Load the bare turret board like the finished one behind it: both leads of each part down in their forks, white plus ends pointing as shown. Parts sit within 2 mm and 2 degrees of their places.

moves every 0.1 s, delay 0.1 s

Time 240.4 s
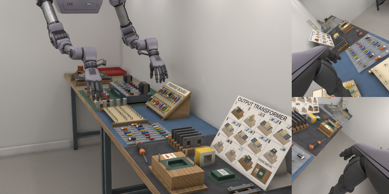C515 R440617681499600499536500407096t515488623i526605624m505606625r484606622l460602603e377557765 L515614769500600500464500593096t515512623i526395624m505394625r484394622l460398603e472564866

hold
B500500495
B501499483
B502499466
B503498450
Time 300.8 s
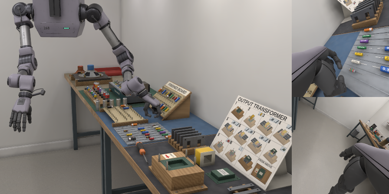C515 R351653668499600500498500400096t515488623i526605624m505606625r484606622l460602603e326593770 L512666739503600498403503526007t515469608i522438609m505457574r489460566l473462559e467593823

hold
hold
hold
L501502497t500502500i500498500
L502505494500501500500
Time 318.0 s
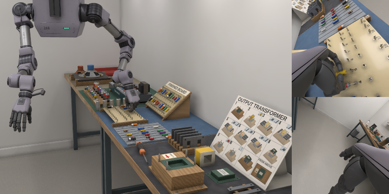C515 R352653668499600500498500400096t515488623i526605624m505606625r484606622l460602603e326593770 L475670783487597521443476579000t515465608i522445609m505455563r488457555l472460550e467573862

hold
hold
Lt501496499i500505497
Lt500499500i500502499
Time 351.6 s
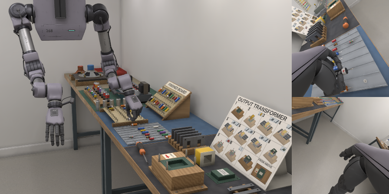C515 R404653627499600500524500403096t515488623i526605624m505606625r484606622l460602603e352593718 L481663726492599514439484577002t515466608i522441610m505455562r488458556l472460551e442601814

L497500556503497501500
L497500557503498502500
L498500555504498502500
L498501550503498501500
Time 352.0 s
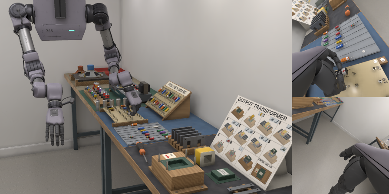C515 R404653627499600500524500403096t515488623i526605624m505606625r484606622l460602603e352593718 L479664749490598518436480574002t515466608i522441610m505455562r488458556l472460551e446590834

L498501547503498501500
L498502540502498501500
L499503532502498501500
L499505522
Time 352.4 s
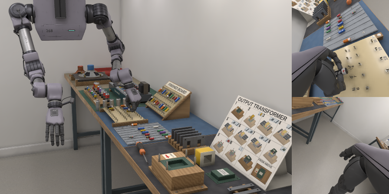C515 R404653627499600500524500403096t515488623i526605624m505606625r484606622l460602603e352593718 L478664768488597521434476572002t515466608i522441610m505455562r488458556l472460551e450576848

L499506513
L500504507501500500500
hold
L500500500
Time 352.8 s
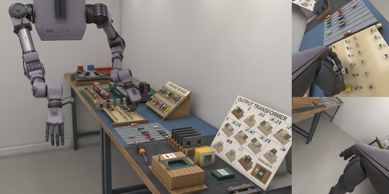C515 R404653627499600500524500403096t515488623i526605624m505606625r484606622l460602603e352593718 L478666775487597522434475571002t515466608i522441610m505455562r488458556l472460551e451572851

hold
L499501500
L499503502499503500500
L499504503499506501500
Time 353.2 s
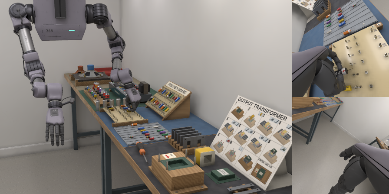C515 R404653627499600499524500403096t515488623i526605624m505606625r484606622l460602603e352593718 L478666775487597523434475571002t515466608i522441610m505455562r488458556l472460551e451573851

L499505505498508501500
L499505504498507501500
L499505503499504500500
L500504500
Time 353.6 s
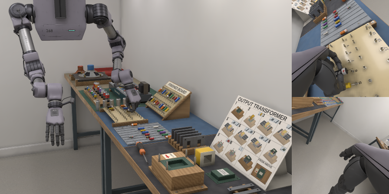C515 R404653627499600500524500403096t515488623i526605624m505606625r484606622l460602603e352593718 L477668777488597522441476577002t515466608i522441610m505455562r488458556l472460551e452571852

L500504499
L500504500
L500504500
L500504500
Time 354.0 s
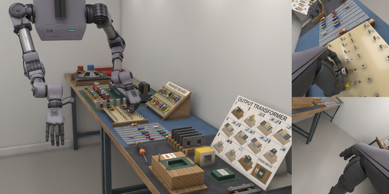C515 R404653627499600499524500403096t515488623i526605624m505606625r484606622l460602603e352593718 L477670777489597522442476578002t515466608i522441610m505455562r488458556l472460551e450572851

L500504500
hold
L500501500
hold
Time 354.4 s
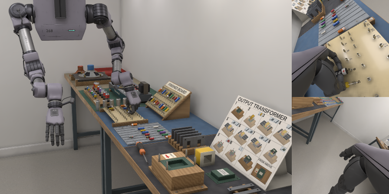C515 R404653627499600499524500403096t515488623i526605624m505606625r484606622l460602603e352593718 L477671777489597522442476578002t515466608i522442610m505455562r488458556l472460551e450573851

hold
Lt500497499i500503498
Lt500499500i500501500
Lt500501500i500499500
hold
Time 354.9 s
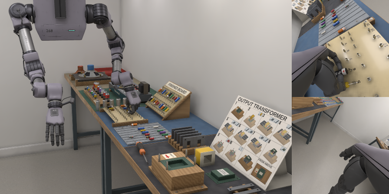C515 R404653627499600500524500403096t515488623i526605624m505606625r484606622l460602603e352593718 L477671777489597521442476578003t515467608i522442610m505455562r488458556l472460551e450573851

Lt500501500i500498500
Li500498500
Lt500503500i500495501
hold
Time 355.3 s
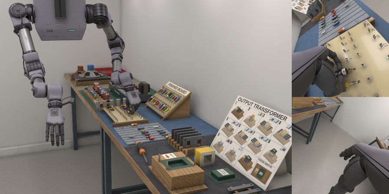C515 R404653627499600500524500403096t515488623i526605624m505606625r484606622l460602603e352593718 L477671777489597521442476578005t515468609i522441609m505455562r488458556l472460551e450573851

Li501495501
Lt501500500
Li500496501
hold
L500499500
L500495500
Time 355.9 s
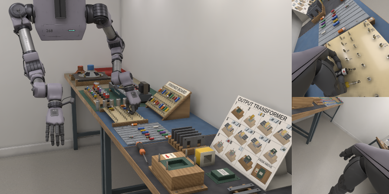C515 R404653627499600500524500403096t515488623i526605624m505606625r484606622l460602603e352593718 L477671777489597521442476578009t515470608i522437609m505455562r488458556l472460551e450573851

L500490499
L500483499i500501500m500501504r500501504l500501503
L504483493499499500500m500501506r500501505l501503505
L511488484499498498500i500502499m500500506r500500506l501502506
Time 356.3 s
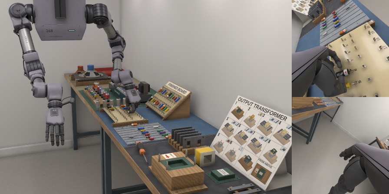C515 R404653627499600500524500403096t515488623i526605624m505606625r484606622l460602603e352593718 L477668777489597522442476578010t516470608i523435610m505455563r488458556l472460551e452570852

L517494473498495497500m500500506r500501506l500501505
L521497466498493497500m500500506r500501505l500500504
L524499461497493497500
L526500459497493496500
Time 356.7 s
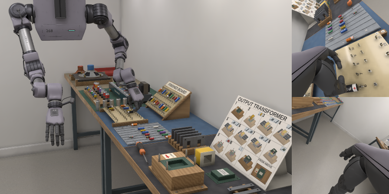C515 R404653627499600499524500403096t515488623i526605624m505606625r484606622l460602603e352593718 L484664767491598518436480574008t516470608i522436609m505456572r489460564l473462558e457574848

L527500457497492495500t500501500
L527500456496491495500
L527500456496491496500
L528500456496491496500
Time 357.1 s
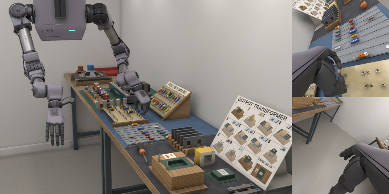C515 R404653627499600499524500403096t515488623i526605624m505606625r484606622l460602603e352593718 L495664749495599513427487568009t515470608i522437609m505456574r489460566l473462559e459585835

L528499456496492496500
L528499455496492496500
L527500455496492496500
L527500455496491496500
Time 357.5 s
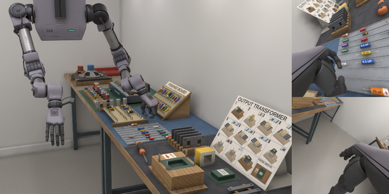C515 R404653627499600499524500403096t515488623i526605624m505606625r484606622l460602603e352593718 L507663731498600507419494559009t515471608i522437609m505456574r489460566l473462559e461595818

L528500456496491496500
L528500456495491497500
L527500458495492497500
L525500459496492497500
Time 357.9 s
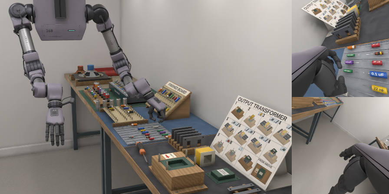C515 R404653627499600499524500403096t515488623i526605624m505606625r484606622l460602603e352593718 L519664713502600501412501548009t515471608i522437609m505456574r489460566l473462559e462601797

L523501463496493497500
L519502468496494497500
L515505477497495498500
L510507484498496499500
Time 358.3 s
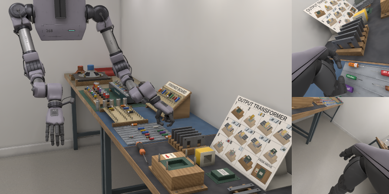C515 R404653627499600499524500403096t515488623i526605624m505606625r484606622l460602603e352593718 L528664699505600497408506540009t515471608i522437609m505456574r489460566l473462559e463602778

L506505492
L502503497
L500501500
hold
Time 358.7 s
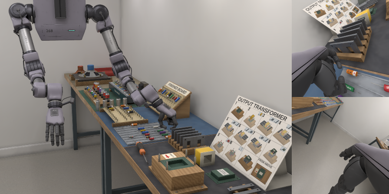C515 R404653627499600499524500403096t515488623i526605624m505606625r484606622l460602603e352593718 L532666693507600495407508535009t515471608i522437609m505456574r489460566l473462559e463601772

hold
L501502497t500503500i500496500
L501505494501499501500
L500508490t500503500
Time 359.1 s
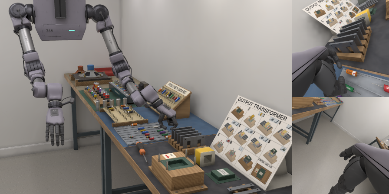C515 R404653627499600500524500403096t515488623i526605624m505606625r484606622l460602603e352593718 L532667692507600495407508535011t515472608i523435609m505456574r489460566l473462559e463601771

L500511489502500502500
L501513491
L501513493501500501500
L500512496
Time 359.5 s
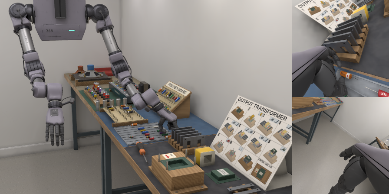C515 R404653627499600499524500403096t515488623i526605624m505606625r484606622l460602603e352593718 L532671688504600497407505535014t515474608i523433609m505456574r489460566l473462559e463599763

L500510499
L500508500
L500506500
hold
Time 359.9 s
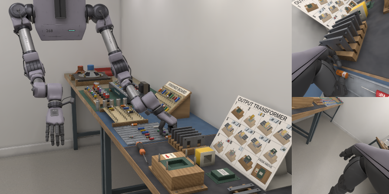C515 R404653627499600499524500403096t515488623i526605624m505606625r484606622l460602603e352593718 L532675687504600497406505535014t515474608i523433609m505456574r489460566l473462559e463598759

L500501500
hold
hold
Lt500496500i500503500
Lt500494500i499505500
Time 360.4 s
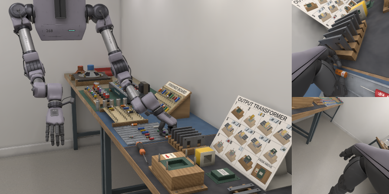C515 R404653627499600500524500403096t515488623i526605624m505606625r484606622l460602603e352593718 L532676687504600497406505535014t515474608i523433609m505456574r489460566l473462559e463598759

Lt500495500
Lt500502500i499505500
Li499505500
hold
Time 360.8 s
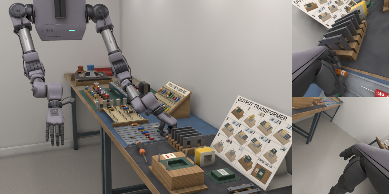C515 R404653627499600499524500403096t515488623i526605624m505606625r484606622l460602603e352593718 L532676688504600497406505535008t515470609i522438609m505456574r489460566l473462559e463598759

Li499505500
Li499505500
Li499505500
Li499505500
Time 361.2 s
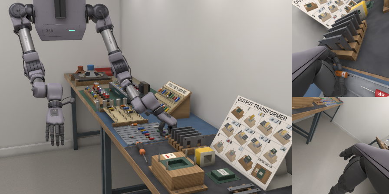C515 R404653627499600499524500403096t515488623i526605624m505606625r484606622l460602603e352593718 L532676687504600497406505535008t515473609i522444610m505456574r489460566l473462559e463598759

Lt501496499i500501499
Lt501493498i500502497m500500498r500500498l500500499
Lt501491497i500504496m500500497r500500497l500500497
Lt501494498m500500497
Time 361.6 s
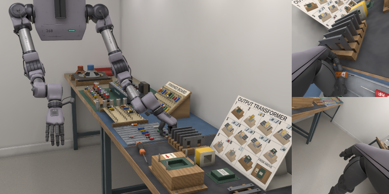C515 R404653627499600500524500403096t515488623i526605624m505606625r484606622l460602603e352593718 L532676688504600497406505535006t515472608i522446610m505456573r489460565l473462559e463598759

L500498499t501497500i500504499m500500497r500500497
L500496500m500500497r500500497l500500498
L500491500m500500497l500500498
L500486500t500497499i500504498m500500497r500499497l500500498
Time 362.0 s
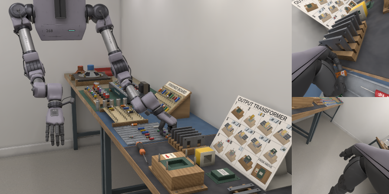C515 R404653627499600499524500403096t515488623i526605624m505606625r484606622l460602603e352593718 L532675687504600497406505535003t516470608i521446610m505456569r489460561l473462556e463598759

L499482501t500495499i500505498m500500497l500499498
L498478503
L492479510501502501500i500506497r500499499
L485485518502503501500l500499499
